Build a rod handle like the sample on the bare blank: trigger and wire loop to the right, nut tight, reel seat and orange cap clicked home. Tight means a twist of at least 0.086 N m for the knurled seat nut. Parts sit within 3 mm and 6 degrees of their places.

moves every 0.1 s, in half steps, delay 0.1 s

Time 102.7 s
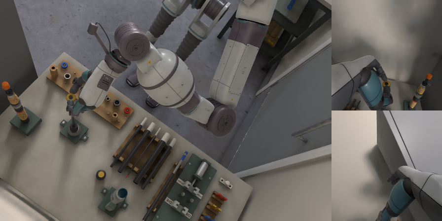C566 R461621394521543412409475466119t521486652i530630654m506630655e425683521 L484720333445584501507503600009t525464634i526424635m508445584e607742338

L500502500
hold
hold
L499524498
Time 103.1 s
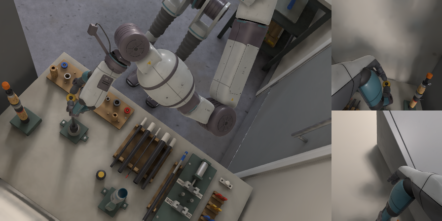C566 R461621394521543412409475466119t521486652i530630654m506630655e425683521 L484720333445584501507503600009t525464634i526424635m508445584e607742338

L499552498e524518513
L500580500t500497499e537528519
L500594500e543534523
L500604500e544540531
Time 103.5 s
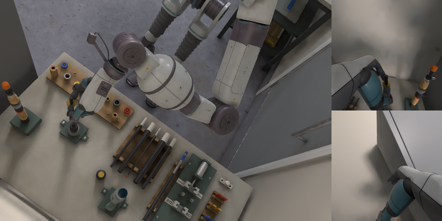C566 R461621394521543412409475466119t521486652i530630654m506630655e425683521 L484736333446584501507503600009t525464633i526424635m508445584e614748342

L500602497t500498499i500502499e541536530
L502604499e541532530
L500604500e539530530
L500602500t500497499e533528530
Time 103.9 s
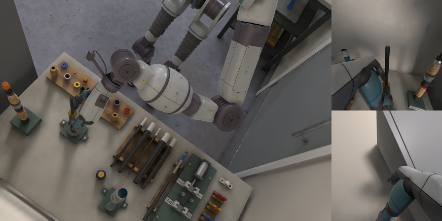C566 R461621394521543412409475466119t521486652i530630654m506630655e425683521 L484758333445584501507503600009t525464633i526424635m508445584e623755348

L502604499i500503499m500500499e530528529
L502602499i500502499e526526531
L502598499i500503499m500500498e522522529
L500580500t500496498m500500498e515518524
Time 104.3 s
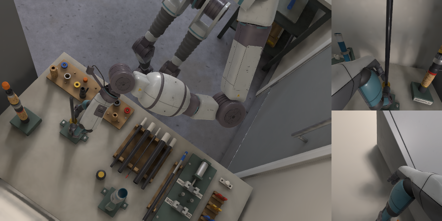C566 R461621394521543412409475466119t521486652i530630654m506630655e425683521 L484781333446584501507503600009t524464634i526424635m508445582e629760355

L500554500e509514516
L500526500m500500498
L502510499t500498499i500502499m500500499
Lm500500501
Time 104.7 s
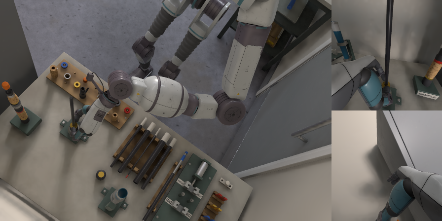C566 R461621394521543412409475466119t521486652i530630654m506630655e425683521 L484789333445584501507503600009t524464633i526424635m509445580e630762357

Lt500497499m500500502
Lt500498499
Lt500499500i500501500m500500499
Lt500501500i500499500
hold
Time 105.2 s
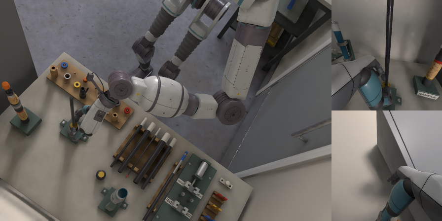C566 R461621394521543412409475466119t521486652i530630654m506630655e425683521 L484788333445584501507503600009t524464634i526424635m508445581e630762357

Lt500501500i500498500
Lt500502500i500498500
Lt500503500i499495500m500500503
Lt500506500i499492500m500501507
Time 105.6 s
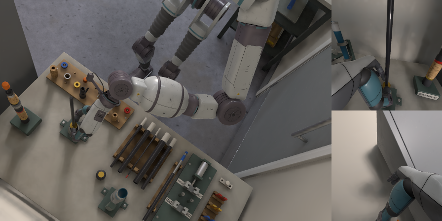C566 R461621394521543412409475466119t521486652i530630654m506630655e425683521 L484788333445584501507503600012t524466633i526422635m509445581e630762357

Li499492500m500501509
Lt500502500m500500507
Lm500500505
hold
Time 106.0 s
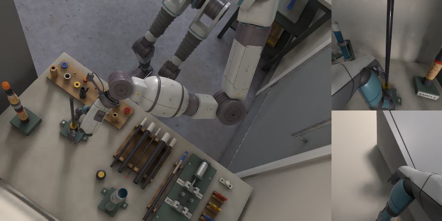C566 R461621394521543412409475466119t521486652i530630654m506630655e425683521 L484788333445584501507503600021t524471633i525414635m508446590e630762357

L503500500m500500502
L517494499
L537488500
L552482511501502502500
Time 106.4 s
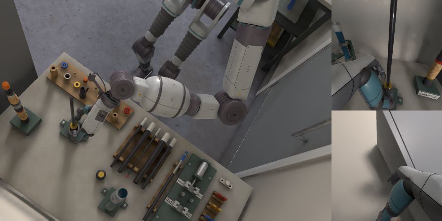C566 R461621394521543412409475466119t521486652i530630654m506630655e425683521 L488787333445584501507503600021t524471633i525413635m508446593e634762357

L553480531501506504500e561488498
L528488560501512504500e542496506
L494496583501516507500e514510517
L473500591502518509500e497518521
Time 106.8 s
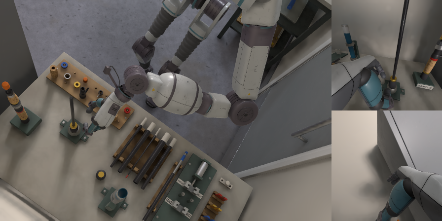C566 R462621394521543412409475466119t521486652i530630654m506630655e425683521 L494784345442581506515503599021t524471633i525413635m508446593e643762358

L466498589503518510500e490518519
L462498585503520510500e486516517
L456498582503522513500e479516515
L446496575504524515500e472512510
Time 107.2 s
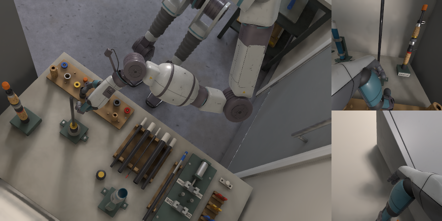C566 R461621394521543412409475466119t521486652i530630654m506630655e425683521 L485783364438576516529503596021t524471633i525413635m508446593e639765362

L437498571506526513500e465508506
L431496567506528513500e459504501
L432504562506528513500e457504499
L442518549508522512500e466504503
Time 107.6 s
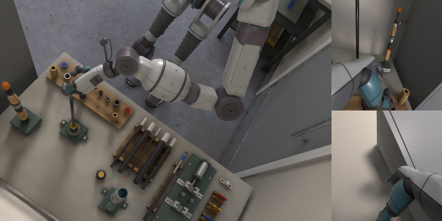C566 R461621394521543412409475466119t521486652i530630654m506630655e425683521 L471783380435569532547503588021t524471633i525413635m508446593e630767363

L457534536506516508500
L476538521504510505500
L491540508
L497526500
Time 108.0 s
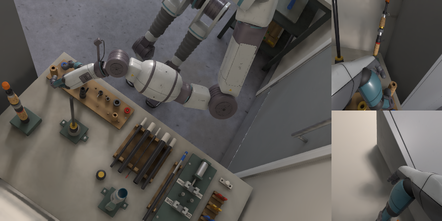C566 R461621394521543412409475466119t521486652i530630654m506630655e425683521 L465791386436566539554502584021t524471633i525413635m508446593e627769366

L499512498
hold
hold
hold
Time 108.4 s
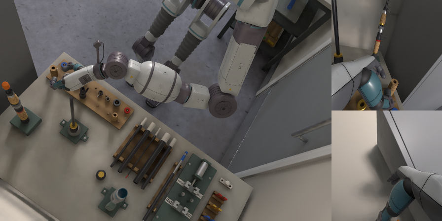C566 R461621394521543412409475466119t521486652i530630654m506630655e425683521 L465792386436566539554502584021t524471633i525413635m508446593e627769366

L492504506
L482510513
L476514515
L478516514e479506510
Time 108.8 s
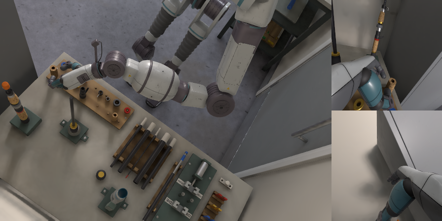C566 R461621394521543412409475466119t521486652i530630654m506630655e425683521 L462794388436566539554502584021t524471633i525413635m508446593e624771369

L482516513
L486520509
L492524506
L495520504
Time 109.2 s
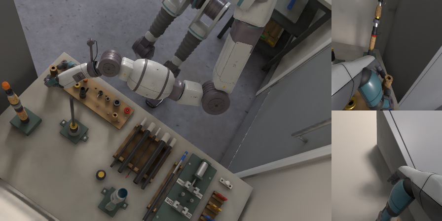C566 R461621394521543412409475466119t521486652i530630654m506630655e425683521 L458798391436566539554502584021t524471633i525413635m508446593e621772371

L497512500
hold
L500500500
hold
Lt500498500i500502500
Lt500495500i501505500
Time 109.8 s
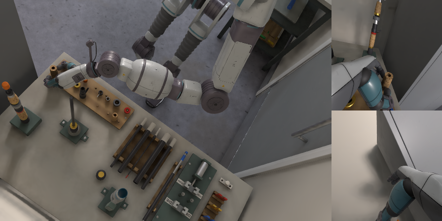C566 R461621394521543412409475466119t521486652i530630654m506630655e425683521 L458800391436566539554502584021t524471633i525413635m508446593e621773372

hold
Li501505500
Lt500498500i500505500
Li500505500
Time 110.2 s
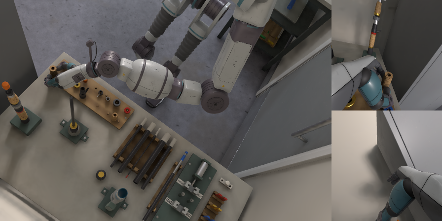C566 R461621394521543412409475466119t521486652i530630654m506630655e425683521 L458800391436566539554502584013t524466634i526419635m508446593e621773372

Lt500501499i500501499
Lt501497498i501504498m500500497
Lt501492496i501507496m500501496
Lt501491497i501508497m500500496
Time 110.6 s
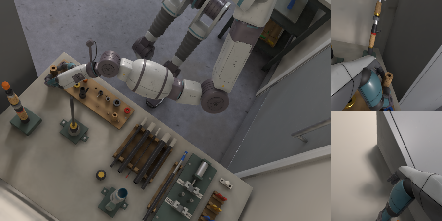C566 R461621394521543412409475466119t521486652i530630654m506630655e425683521 L458800391436566539554502584012t524466633i526421635m509446591e621772372

Lt501490497i502510497m500500496
Lm500500496
Lt500490497m500500496
Lm500500496
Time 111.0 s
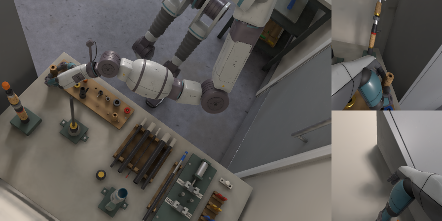C566 R461621394521543412409475466119t521486652i530630654m506630655e425683521 L458800391436566539554502584010t525465633i527423635m509446586e621772372

Lm500500496
L500498500
L500488500t501490496i501509496m500499497
L499474498
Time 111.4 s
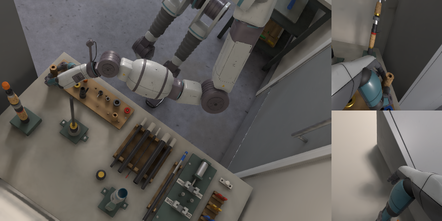C566 R461621394521543412409475466119t521486652i530630654m506630655e425683521 L458799391436566539554502584010t524465633i527423635m509446581e621772372

L502456493e499488480
L507440486500498500500m500499499e499484474
L513426476500494500500e502482472
L517418465500492500500e504480468
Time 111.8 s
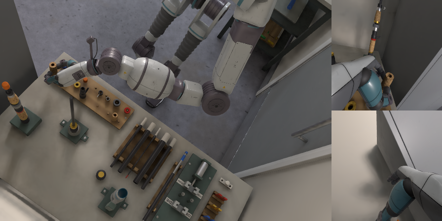C566 R461621394521543412409475466119t521486652i530630654m506630655e425683521 L459791389435566539553503585010t524465633i526423635m509445579e620770369

L519414458500492500500e504478465
L519414458500492500500e503478466
L518412459500492500500e500476466
L519414458500490500500e498474467
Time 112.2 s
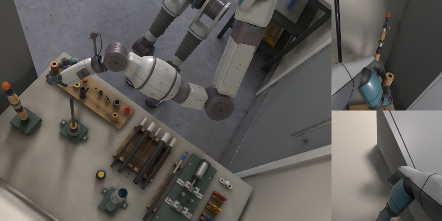C566 R461621394521543412409475466119t521486652i530630654m506630655e425683521 L463770379433566534547503588011t524465633i526423635m509444579e621765360

L519414458500490500500e496474467
L519416458500492500500e493472467
L519416458500492500500e492470465
L519414458500490500500e489468465
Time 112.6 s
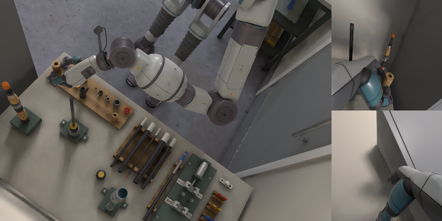C566 R461621394521543412409475466119t521486652i530630654m506630655e425683521 L467751369430565529541503591011t524465633i526423635m509444579e620759353

L518414459500490500500e486468465
L518414459500492500500
L519414458499492498500
L519414458499490498500e483462465
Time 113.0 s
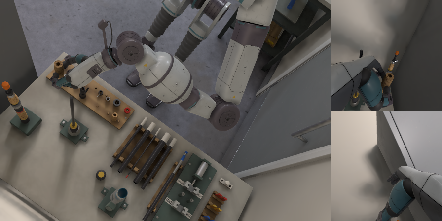C566 R461621394521543412409475466119t521486652i530630654m506630655e425683521 L471732360428565524534503594011t524465633i526423635m509444579e617752345

L519414458500490500500e482458463
L521416456500492500500e483458465
L521422453500492500500e488460468
L523434447500492500500e500462472
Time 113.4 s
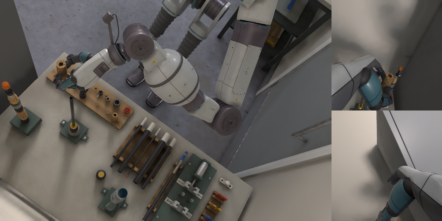C566 R461621394521543412409475466119t521486652i530630654m506630655e425683521 L475713350427565519528503596011t524465633i526423635m509444579e614743338

L525466440e524474479
L526500438499498498500e545488488
L523520447e549498496
L516524460
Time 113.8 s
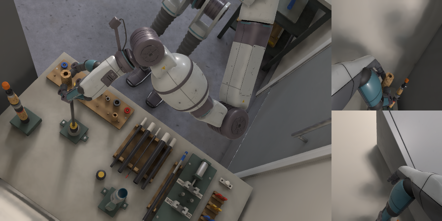C566 R461621394521543412409475466119t521486652i530630654m506630655e425683521 L481708337427566517525503597011t524465633i526423635m509444579e622739335

L509518479
hold
hold
hold
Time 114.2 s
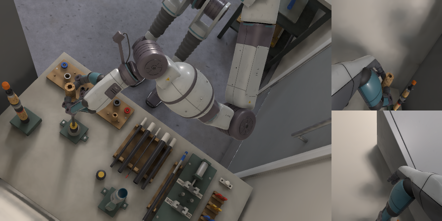C566 R461621394521543412409475466119t521486652i530630654m506630655e425683521 L483711333427566517525503597011t524465633i526423635m509444579e625739335

hold
L501504502
L500508503
L500512503
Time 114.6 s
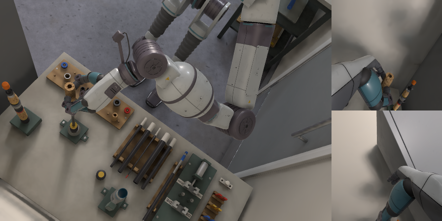C566 R461621394521543412409475466119t521486652i530630654m506630655e425683521 L483711333427566516524503597011t524465633i526423635m509444579e625740335

L498512501
L500512500
L500512500
L500512500
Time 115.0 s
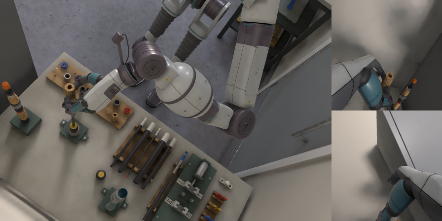C566 R461621394521543412409475466119t521486652i530630654m506630655e425683521 L482714333427566517525503597011t524465633i526423635m509444579e626741336

L500510500
hold
hold
hold
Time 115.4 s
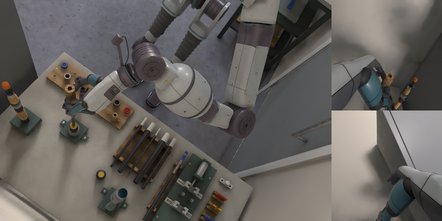C566 R461621394521543412409475466119t521486652i530630654m506630655e425683521 L482716333427566516524503597011t524465633i526423635m509444579e626742337

L500524497
L500550494e523518515
L500576497501500502500e533528524
L500590497e537534531
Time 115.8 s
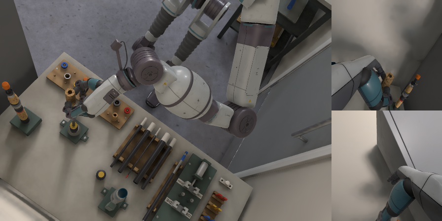C566 R461621394521543412409475466119t521486652i530630654m506630655e425683521 L483725333426566517524503597011t525465633i526423635m509444579e630745340

L499602498e535536536
L499602498e534534537
L500602497e531534537
L500602497e527532538
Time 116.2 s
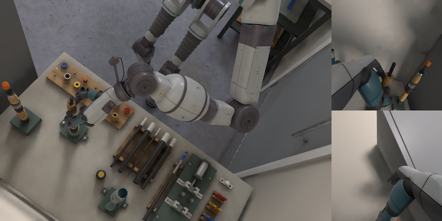C566 R461621394521543412409475466119t521486652i530630654m506630655e425683521 L483747333426565517525503597011t525465633i526423635m509444579e638753348

L500604497e523530536
L500600497e520528536
L500602497e515530537
L500596497e513526534
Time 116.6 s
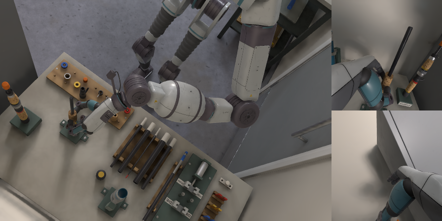C566 R461621394521543412409475466119t521486652i530630654m506630655e425683521 L483769333426565517525503597011t526465633i526423634m509444579e642759355

L500578497e508520528
L500554497e504514520
L500528497
hold
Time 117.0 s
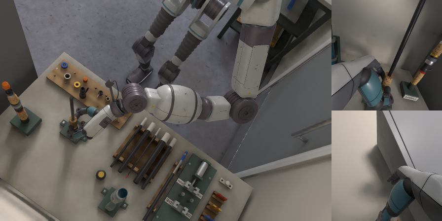C566 R461621394521543412409475466119t521486652i530630654m506630655e425683521 L483782333426565517525503597011t526465633i526423634m509444579e644763360

hold
L500500500500500500500
hold
hold
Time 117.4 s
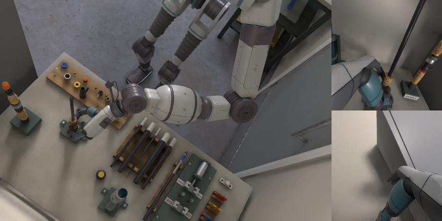C566 R461621394521543412409475466119t521486652i530630654m506630655e425683521 L483782333426565517525503597011t526465633i526423634m509444579e644763360

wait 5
Li501508498
Lt500495498i501504499
L500500497t500501500i500501500
L499500496i500500499
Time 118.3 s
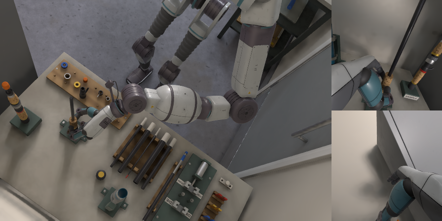C566 R461621394521543412409475466119t521486652i530630654m506630655e425683521 L483782333426565517525503597011t525465633i526423635m509444579e644763360

Lt500501500i500499500
Lt500501499i500499499
Li500498500
Lt500505500i499494500m500500501
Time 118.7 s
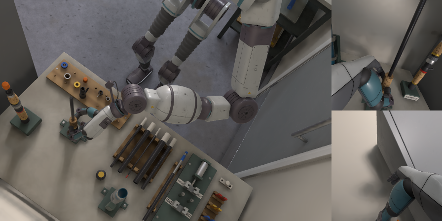C566 R461621394521543412409475466119t521486652i530630654m506630655e425683521 L483782333426565517525503597014t526467634i526422635m509444579e643763360

Lt499506500i499493500m500501507
Li499494500m500500507
Lt499500500m500500507
Lt499497500m500500507
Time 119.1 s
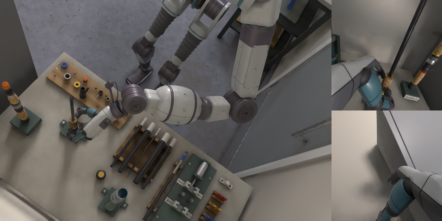C566 R461621394521543412409475466119t521486652i530630654m506630655e425683521 L483782333426565517525503597023t525473633i525415635m509445585e643763360

Lm500501506
L512496498
L529490494m500500502
L552488493500498500500
